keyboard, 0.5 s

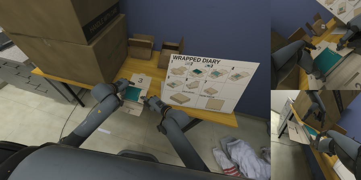R 81 575 309, -25 89 38, -51 -45 74, 0, tips 35 77 94, 30 110 120, 6 41 64, -13 38 59. L -50 514 380, 16 95 26, -49 30 -82, 71, tips 17 13 122, 29 -105 124, 6 -44 75, -13 -40 70. Base. Head 9 53. Camera 1330, 0 80 60, 100 0 0

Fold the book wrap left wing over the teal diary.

L> a23 f4 s12 i8 e7 l7 x1
